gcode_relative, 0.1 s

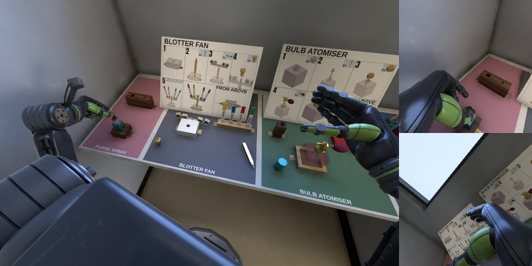R 410 -45 328, 9 100 -4, 99 -8 8, 96, tips 15 -12 123, 21 106 124, 4 106 125, -13 107 122, -28 104 102. L 303 548 126, 59 -19 -78, -32 -95 -1, 14, tips 15 -26 124, 15 -67 125, 6 -44 74, -10 -40 66, -21 -40 59. Base. Camera 86 38 557, 54 30 -79, 49 -87 0

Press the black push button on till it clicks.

T2 G91 G1 X1.0 Y3.6 Z-2.2 A0.0 B0.0 C0.0 S14.7
